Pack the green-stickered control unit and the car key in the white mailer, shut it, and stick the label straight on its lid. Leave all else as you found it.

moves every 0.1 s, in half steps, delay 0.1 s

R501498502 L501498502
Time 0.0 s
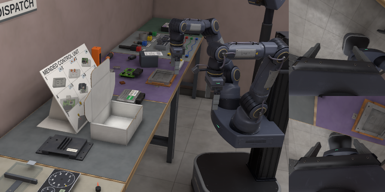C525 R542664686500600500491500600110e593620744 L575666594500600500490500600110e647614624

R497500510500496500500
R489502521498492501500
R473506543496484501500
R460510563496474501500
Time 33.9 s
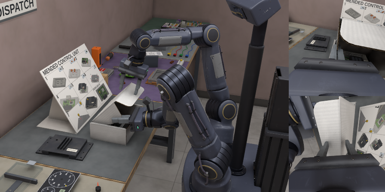C525 R486654588481598506406480527056e567599620 L472673563404517521520493598002e525604499

R478538507
R485526507
R489516506
hold
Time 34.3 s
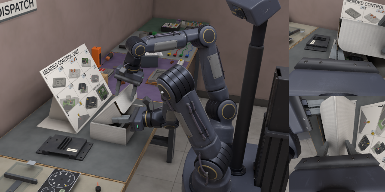C525 R482661589481598506406480527056e564600619 L472673563404517521521493598002e526604499

hold
hold
R500500503501500502503 L502500499500500500514
hold
hold
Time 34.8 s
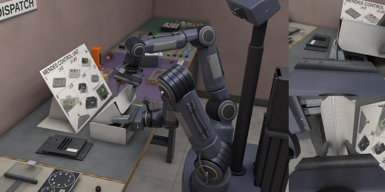C525 R481661589481598506406480527056e563600619 L472673563404517522521493598002e526604499

hold
R502500503
L501498502
L506496501
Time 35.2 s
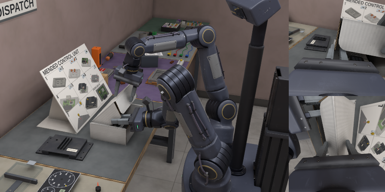C525 R481661589480598506406480527059e563600619 L472673563404518522521493598016e526604499

L519494498
L535492493
L551490488
R500502500 L557486482
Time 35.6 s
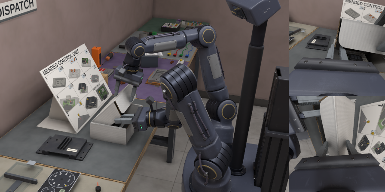C525 R481661589480598506406479527059e563600619 L477672562404518521520493598016e528603498

R502506499502500506500 L544482472
R504510499503502510500 L522478460
R509518498505502519500 L501474449
R509524498507502525500 L487470440
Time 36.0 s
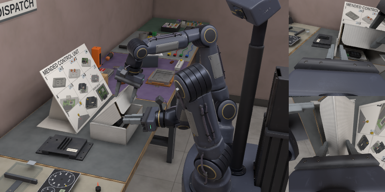C525 R482662589475597507408474528059e565599619 L484668555404517522521493598016e537600492

R512526499509502528500 L481466436
R513528497509502528500 L483468438
R513530497509500528500 L483468438
R512528496508500527500 L485470444
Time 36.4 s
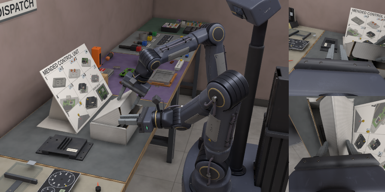C525 R484668589456589514415454527059e573597621 L480662542404517522521493598016e560599478

R510522497505500516500 L488478459
R510518497 L494486472
R508512497498500491500 L497492487
R508508497495500481500 L499496496
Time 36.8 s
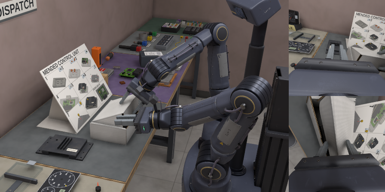C525 R486673588448584516420445525060e576597621 L477657534404518522521493598016e576602474

R506506498492500473500
R506506498490500470500
R506504498490500470500
R506506498490500470500
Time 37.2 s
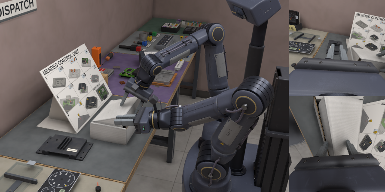C525 R487673587464593511412462528059e572597621 L477657534404518522521493598016e577602474

R506508498490500470500
R507510500490498470500
R507512500490498470500
R504514499491500472500
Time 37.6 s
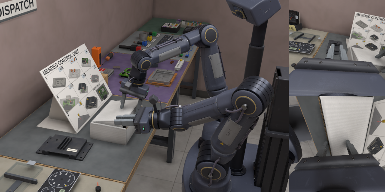C525 R488675587484599505406483529059e566599620 L477657534404518522521493598016e577602474

R504518499493500475500
R504518499494500479500
R503516500495500484500
R503510500497500490500
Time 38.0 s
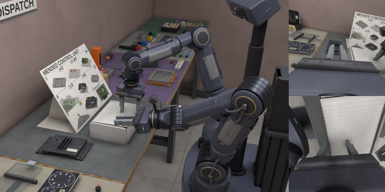C525 R488678587500600500405500530059e558602619 L477657534404518522521493598016e577602474

R503504500
R503502500499500498500
hold
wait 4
L502500503
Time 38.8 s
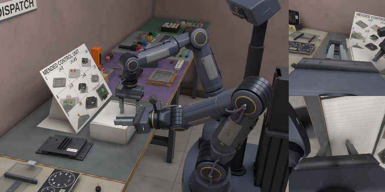C525 R488679587503600499405503530059e556603619 L477657534404518522521493598016e577602474

hold
hold
hold
R501486502499500498485
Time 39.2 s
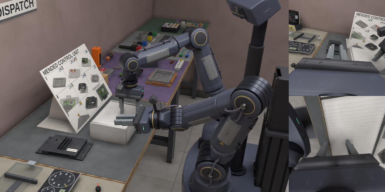C525 R488679587503600499405503530059e556603619 L477658534404518522521493598016e576602474

R499470506499504498500
R492454516496512505500
R485446529494524509500
R479452541490540513500
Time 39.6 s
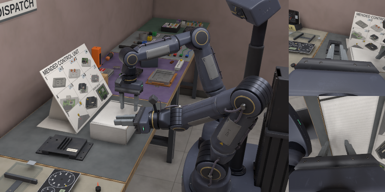C525 R487672589501600497406502535044e557602620 L477658534404518522521493598016e576602474

R472464549487552515500
R470478550482556516500
R469486551479558516500
R470488550478558514500
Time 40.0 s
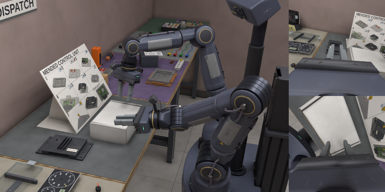C525 R481666599488599489426498567044e563601624 L477658534404518522521493598016e576602474

R470488553477558513500
R469488551473556511500
R469486551470556510500
R472486549472552509500
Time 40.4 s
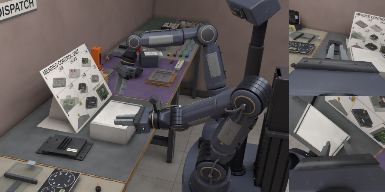C525 R474664611472594479461509591044e568601628 L477658534404518522521493598016e576602474

R476488544473546508500
R480492536478536507500 L502498499
R487494525485524504500
R496496511493512500500
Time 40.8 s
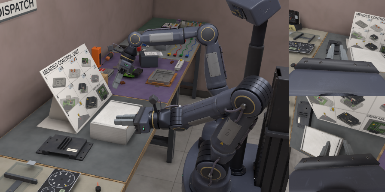C525 R469662619460588473489524596044e570601631 L477657534404518522521493598016e576602474

hold
hold
hold
B500495500
B501487500
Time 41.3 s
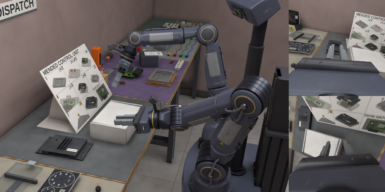C525 R468661620460587473492526596044e570601631 L477657534404518522521493598016e577602474

B501478499
R502500506498500501500 B502469498
B502460498
B503453499
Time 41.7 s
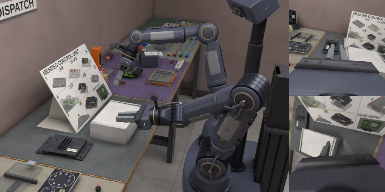C525 R470661628459587473492526596044e572601640 L479658542404518522521492598016e578602483

B503447498
B503440498
B503436498
B504431498
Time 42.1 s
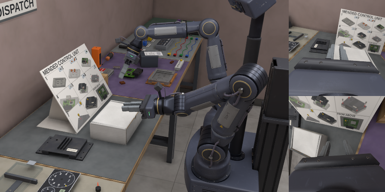C525 R475661651459587473493527596044e577601661 L483658564404518522521493597016e582602504

B504430497
B504429497
B504428497
B504428497
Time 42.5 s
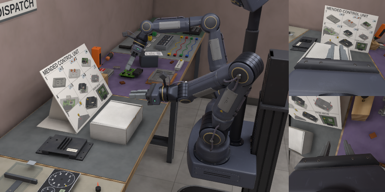C525 R482661680459587473493527596044e583601690 L489658594404518523522493597016e588602533

B504431497
B504435498
B503441498
B503447498
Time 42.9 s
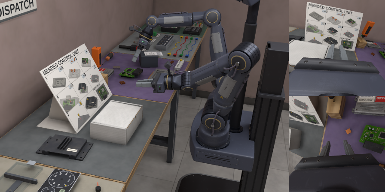C525 R489662711459587473494527596044e590601719 L496657624404518524523493597016e593602562

B502454498
B502461499
B502469499
B502478499
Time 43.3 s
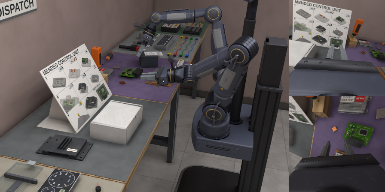C525 R494661731459587473494527596044e595601739 L500657644405518524523493597016e598602582

B501487499
hold
hold
hold
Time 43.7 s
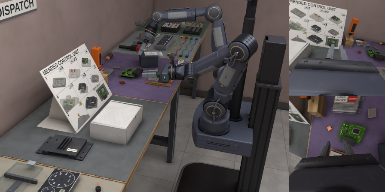C525 R495661737458587473495527596044e597601745 L501657651405518524523493597016e599602588

hold
hold
R511494511496506501500
R521490524491512502500
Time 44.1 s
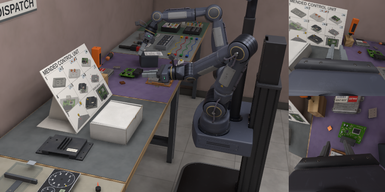C525 R495661737458587474495527596044e597601745 L501657650405518524523493597016e599602588

R536484548482522503500
R547478565475530504500
R557480577472536503500
R561484579470536503500
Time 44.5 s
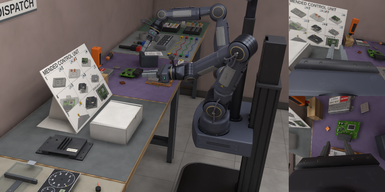C525 R502659746453583470508538592044e606600747 L501657650405518525524493597016e599602588

R563490583467536503500
R562498581466534501500
R559508581464534500500
R560516582464534500500
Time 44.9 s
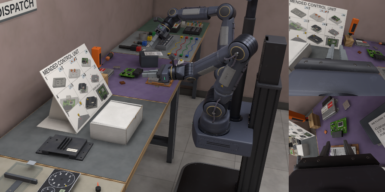C525 R515657763443574465530558576044e617600748 L501657651405518524524493597016e599602588

R559524581463532501500
R557530575463530501500
R555538576462530499500
R554542574460528498500
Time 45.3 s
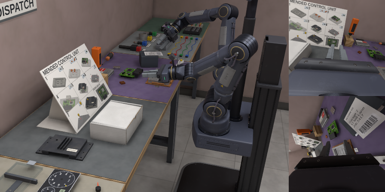C525 R527662780433564461544576548044e618600749 L501657651405518524524493597016e599602588

R549544568460524498500
R547544562463522498500
R535534546473518498500
R523522527482512499500
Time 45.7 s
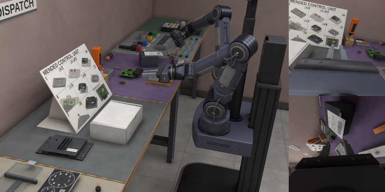C525 R538671795426553458552584516044e610604757 L501657651405518525524493597016e599602588

R513510513
hold
hold
hold
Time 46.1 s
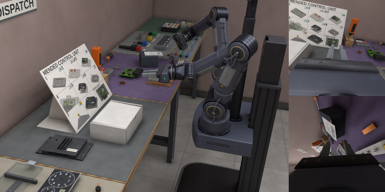C525 R541674799424550457552585506044e608606760 L501657651405518524524493597016e599602588

hold
hold
R500500497
hold
R499498498
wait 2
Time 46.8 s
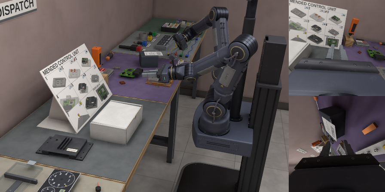C525 R541674799424550457553585506044e608606760 L501657651405518524524493597016e599602588

R490500497
R479504499
R464506500
R456504498
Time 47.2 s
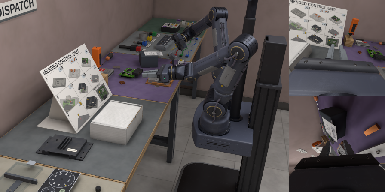C525 R538675799425550457553585506044e607606761 L501657651405518524523493597016e599602588

R458502497
R465500497
R478500497
R485498497
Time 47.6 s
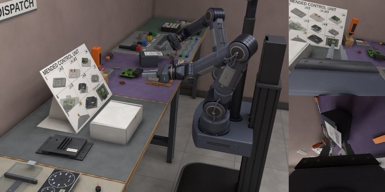C525 R530676799425550457553585506044e603608762 L501657651405518524524493597016e599602588

hold
R498498497
hold
hold
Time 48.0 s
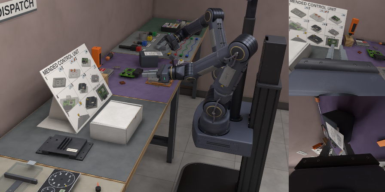C525 R527676799425550457553585506044e602608763 L501657651405518524524493597016e599602588

R502498499500500500460
R502498499500500500460
R502498499500500500460
hold
R502498499500500500461
hold
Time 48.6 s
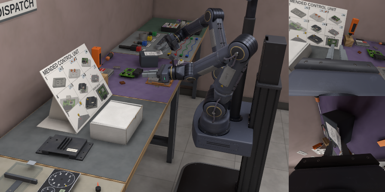C525 R527676799425550457553585506018e602608763 L501657651405518524523493597016e599602588

hold
hold
R502496499
R504492499
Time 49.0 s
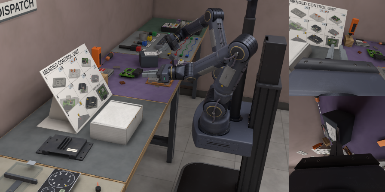C525 R527676799425550457553585506000e602608763 L501657651405518524524493597016e599602588

R504484499
R510472500
R514458499
R520444500
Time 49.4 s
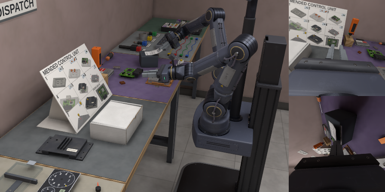C525 R529671799425550457553585506000e603607762 L501657651405518524523493597016e599602588

R524432502
R526424501
R523426500
R516438501
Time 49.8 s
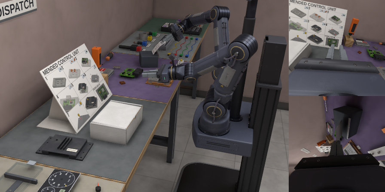C525 R533657799425550457553585506000e609604758 L501657651405518524523493597016e599602588

R510458500
R504478499
hold
hold
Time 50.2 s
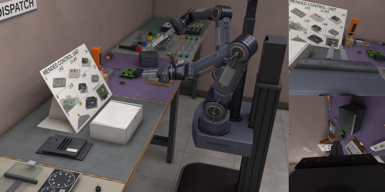C525 R535650800425550457553585506000e612603756 L501657651405518524523493597016e599602588

hold
hold
hold
B499503500
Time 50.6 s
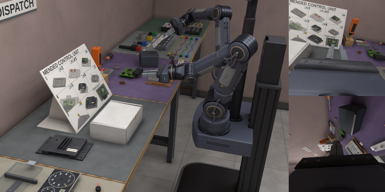C525 R535650800425550457553585506000e611603756 L501657651405518524523493597016e599602588

B498509500
R502498496 B498516500
B497523500
B495529500
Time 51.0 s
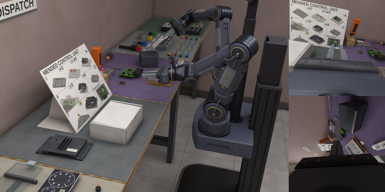C525 R534650795425550457553585506000e611603752 L501657646405518524523493597016e598602584

B494534501
B493540501
B492546501
B491551500
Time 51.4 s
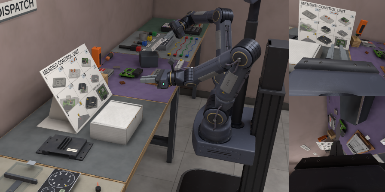C525 R532650780425550457553585506000e609603738 L499657631405518524523493597016e597602570

B490556500
B490560501
B489563501
B488567501
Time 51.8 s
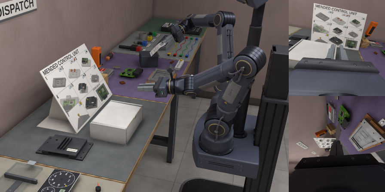C525 R529650755425550457553585506000e606603715 L496657606405518524523493597016e594602547

B488568501
B488571501
B488573501
B487575501
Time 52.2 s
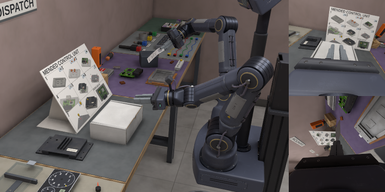C525 R526650725425550457553585506000e603603686 L493657576404518524523493597016e591602518

B488573501
B488573500
B488573500
B487570501
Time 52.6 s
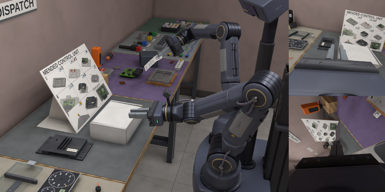C525 R522650693425550457553585506000e599603654 L489657544404518524523493597016e588602486

B488568501
B488567501
B489564501
B490560501
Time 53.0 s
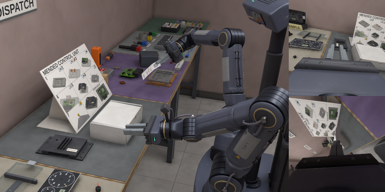C525 R518650664425550456553585506000e596603624 L486657514404518523522493597016e585602456

B490557500
B491551500
B492546501
B493541501
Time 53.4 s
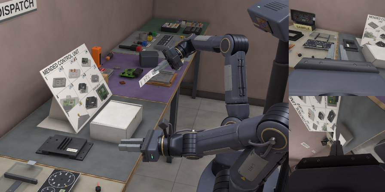C525 R516650640425550456553585506000e593603600 L484657491404518523522493597016e582602432

B494535501
B495529500
B496523500
B497516500
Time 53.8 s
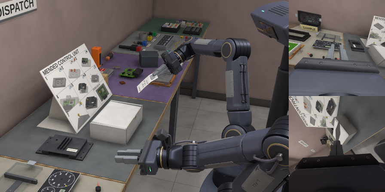C525 R514650626425550456553585507000e591603584 L482657476404518523522493597016e581602416

B499509500
hold
hold
hold
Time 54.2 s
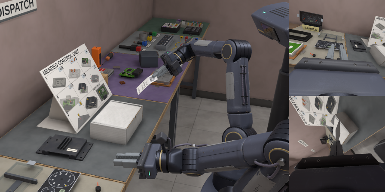C525 R513650622425550456553585507000e590603580 L482657473404518523522493597016e580602412

hold
hold
R490498487500504500500
R478500474500508500500
R459500453502514499500
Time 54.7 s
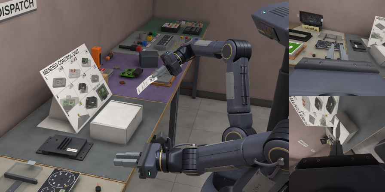C525 R513650622425550457553585506000e591603579 L482657473404518523522493597016e580602412

R446502436502520499500
R437502427502524499500
R433502425500526500500
R431502422500526500500
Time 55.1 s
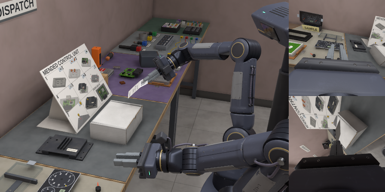C525 R502651610420551467554584499000e598600573 L482657473404518523522493597016e580602412

R435504424500524500500
R437506427501524502500
R439512433501522502500
R454522450501518502500
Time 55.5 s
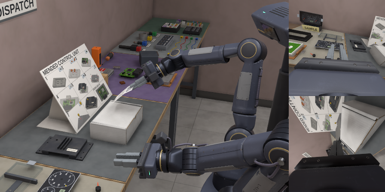C525 R487652594415550482553584490000e603599570 L482657473404518523522493597016e580602412

R470528467500512500500
R487530483
R496530491
R503528498
